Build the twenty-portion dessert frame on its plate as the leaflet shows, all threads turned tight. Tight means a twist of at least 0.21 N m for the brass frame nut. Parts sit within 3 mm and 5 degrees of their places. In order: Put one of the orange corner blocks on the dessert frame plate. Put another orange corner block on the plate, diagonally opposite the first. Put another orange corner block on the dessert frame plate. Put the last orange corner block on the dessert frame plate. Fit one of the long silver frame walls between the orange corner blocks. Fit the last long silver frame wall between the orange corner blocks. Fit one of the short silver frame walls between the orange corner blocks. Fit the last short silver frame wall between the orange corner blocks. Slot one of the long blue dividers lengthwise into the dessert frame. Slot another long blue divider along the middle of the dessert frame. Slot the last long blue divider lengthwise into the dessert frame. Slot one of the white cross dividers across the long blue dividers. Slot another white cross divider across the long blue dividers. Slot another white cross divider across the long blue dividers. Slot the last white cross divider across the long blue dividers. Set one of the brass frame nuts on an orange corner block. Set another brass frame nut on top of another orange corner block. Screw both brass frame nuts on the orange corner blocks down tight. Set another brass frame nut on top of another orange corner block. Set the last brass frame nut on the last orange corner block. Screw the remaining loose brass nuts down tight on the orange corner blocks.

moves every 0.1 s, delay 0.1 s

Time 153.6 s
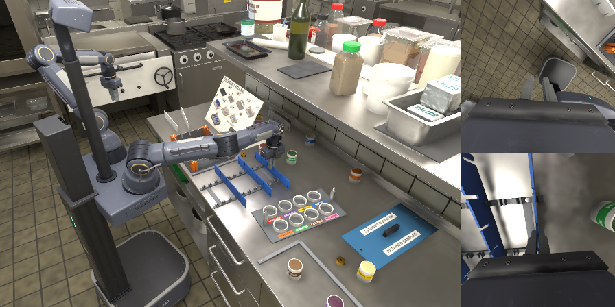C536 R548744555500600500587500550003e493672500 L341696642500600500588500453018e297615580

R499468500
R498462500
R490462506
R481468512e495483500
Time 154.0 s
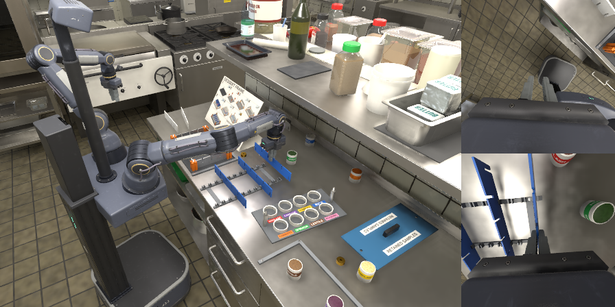C536 R547730556500600500587500550003e491664501 L341696642500600500588500453018e297615580

R469479520e495485500
R460492526e496488501
R455499529e496489503
R457500528e497491507
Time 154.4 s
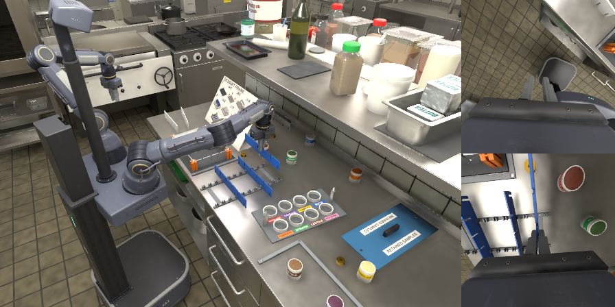C536 R531725567500600500587500550003e489658501 L341695642500600500588500453018e297615580

R456499529e497493511
R457498529500500500500e497494514
R456499529
R456499529
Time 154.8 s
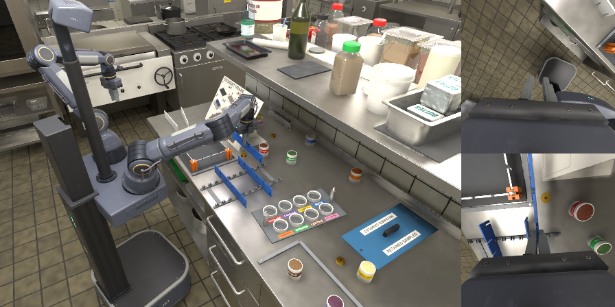C536 R512725580500600500587500550003e488654506 L341696642500600500588500453018e297615580

R456499529
R457500528e496499523
R456500529e496501525
R456499529e494500527
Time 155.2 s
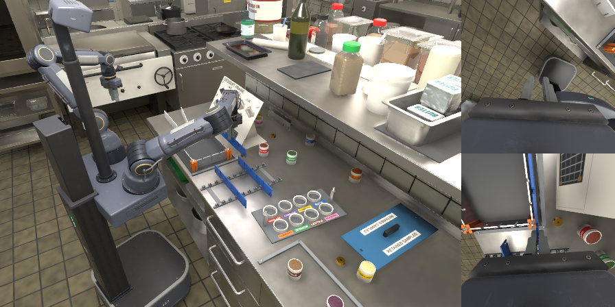C536 R493725593500600500587500550003e486653516 L341696642500600500588500453018e297615580

R457499528e493500528
R457499527e492502529
R461499525
R465501522
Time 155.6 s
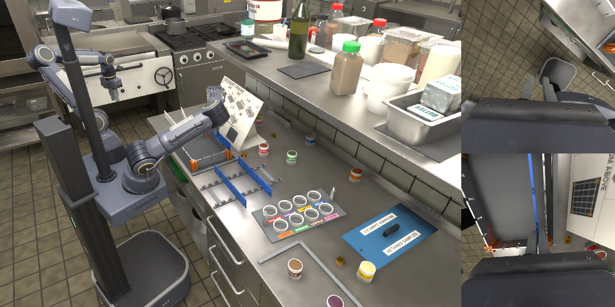C536 R475725605500600500587500550003e482653528 L340696642500600500588500453018e297615580

R475506517
R482511511
R491512505
R497511501
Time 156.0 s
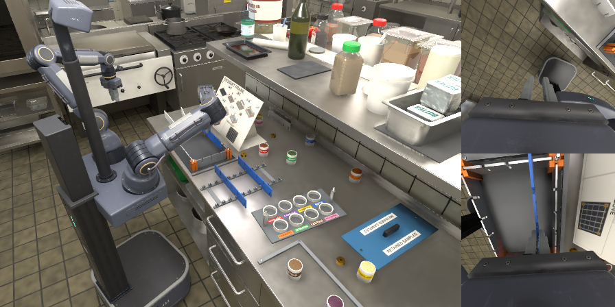C536 R467729611500600500587500550003e480655535 L340696642500600500588500453018e297615580

R499507499
hold
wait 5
R501499498
hold
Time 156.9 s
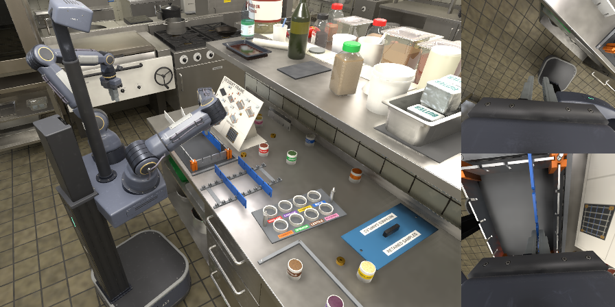C536 R467731611500600500587500550003e480656535 L340696642500600500588500453018e297615580

hold
hold
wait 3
R500503499
R500507498
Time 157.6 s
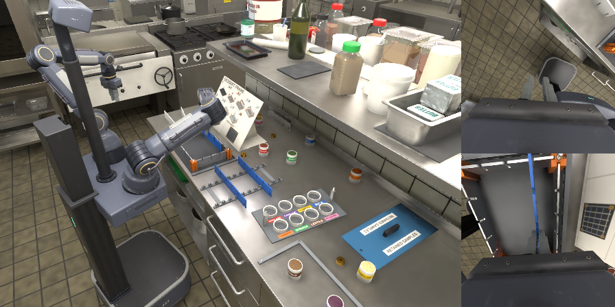C536 R467731611500600500587500550003e480656535 L340696642500600500588500453018e297615580

R500510498
R500512498
R500512499e503510502
R500511499
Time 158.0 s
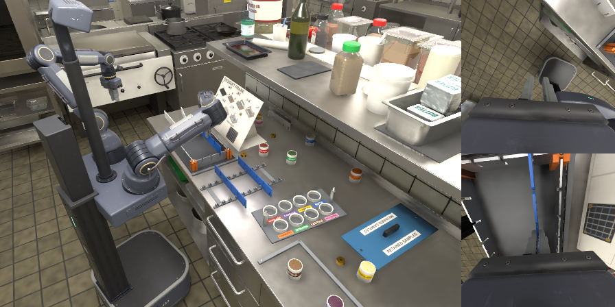C536 R467737611500600500587500550003e481659536 L340696642500600500588500453018e297615580

R500509499500500500500
R500508499
R500509499
R500510499
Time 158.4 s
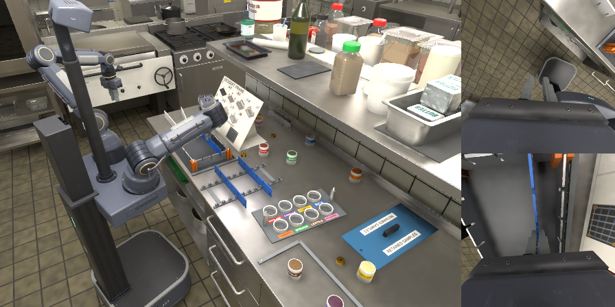C536 R467741611500600500587500550003e481661537 L340696642500600500588500453018e297615580

R500509499
R500508498
R500507498
R500505499
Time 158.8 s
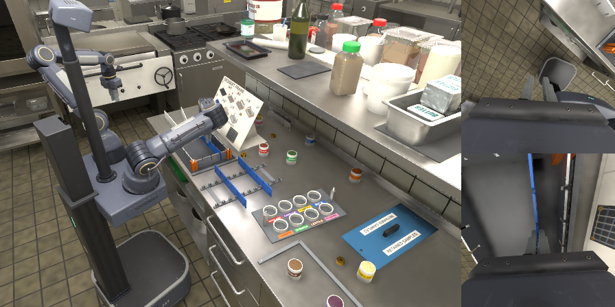C536 R467745610500600500586500550003e482663537 L340696642500600500588500453018e297615580

hold
R500500499
hold
hold
R499500499500500500515
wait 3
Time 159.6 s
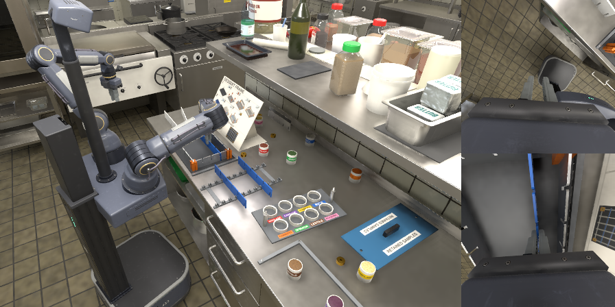C536 R467746611500600500587500550003e482663537 L340696642500600500588500453018e297615580

hold
hold
R500494499
R500486499
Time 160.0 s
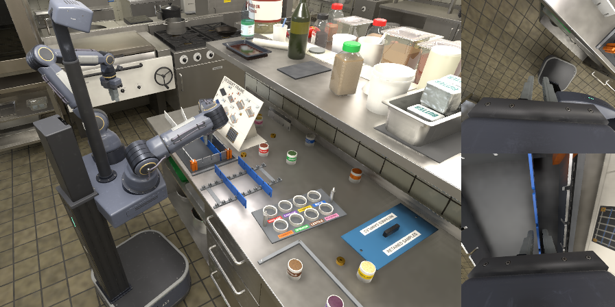C536 R467746611500600500586500550018e482663537 L340696642500600500588500453018e297615580

R501476497
R504466494500500500503e499485491
R512469485e503486483
R523482473e508489472
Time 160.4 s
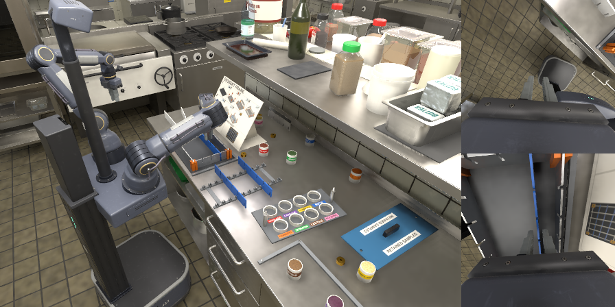C536 R469734609500600500586500550018e482657532 L340696642500600500588500453018e297615580

R531493464e510492464
R534498460500500500503e510494461
R533500461500500500503e508496463
R533500461500500500503e506496464
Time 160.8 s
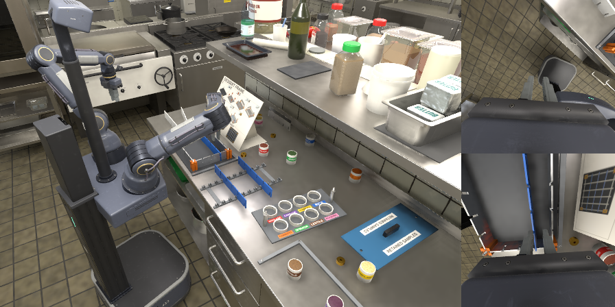C536 R482732594500600500587500550021e486653516 L341696642500600500588500453018e297615580

R533500460e504497464
R533499461e502497466
R534500460e500498467
R534499460e499498469
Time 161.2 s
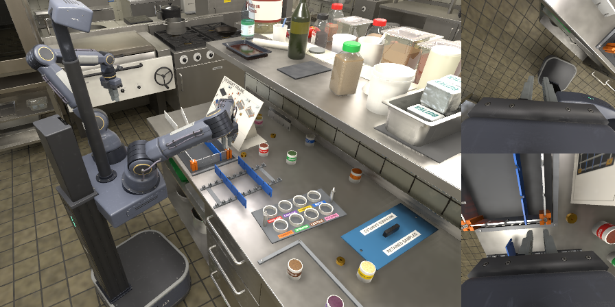C536 R497732577500600500586500550021e487652500 L340696642500600500588500453018e297615580

R532499461e498499471
R532500461e498500473
R532500462e498502477
R533499462e497502478
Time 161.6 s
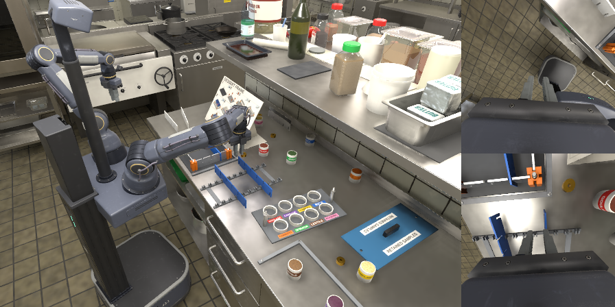C536 R512732559500600500586500550021e486652487 L341696642500600500588500453018e297615580

R528500466e498503482
R524500470e498503485
R518499478e499503490
R512499485
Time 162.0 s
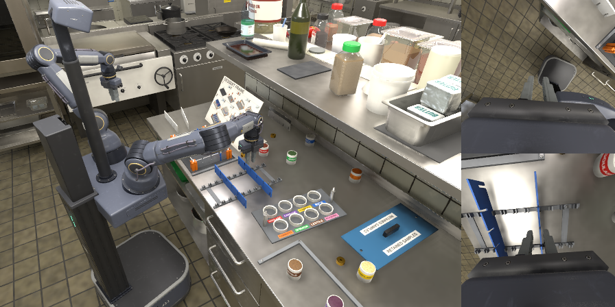C536 R524732545499600500586500550021e485653480 L341696642500600500588500453018e297615580

R507499491
hold
hold
hold
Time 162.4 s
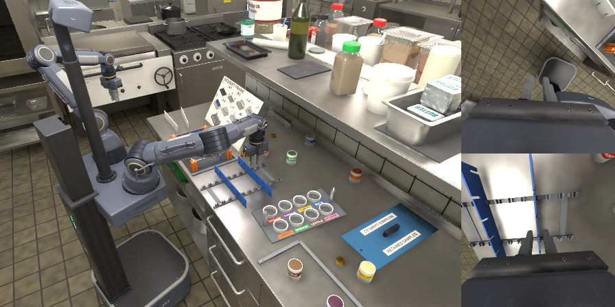C536 R527732542500600500586500550021e485653479 L341696642500600500588500453018e297615580

hold
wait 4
R498500500
hold
R499499500
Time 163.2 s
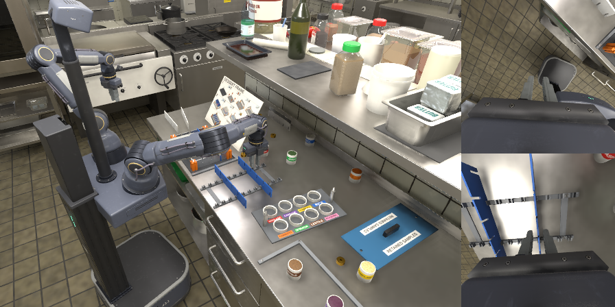C536 R526732543500600500587500550021e485653479 L341696642500600500588500453018e297615580

hold
R499500499
R499508499
R498517498
R498523498
R499524499
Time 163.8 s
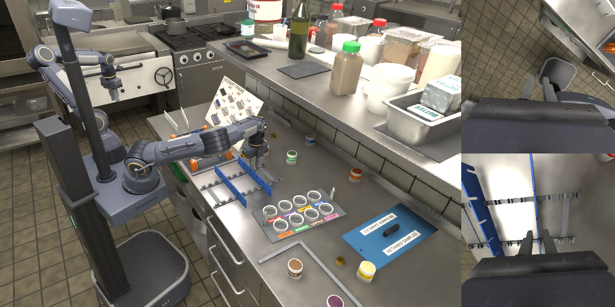C536 R526737542500600500587500550021e486656479 L341696642500600500588500453018e298615580

R499520500
R499515499
R499507499
hold
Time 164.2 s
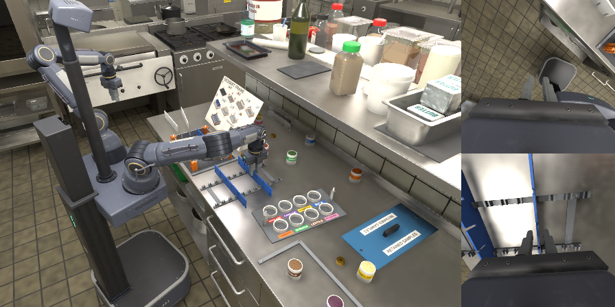C536 R526745542500600500586500550021e487659480 L341696642500600500588500453018e297615580

hold
R499499500500500499479
hold
R499499500500500500500
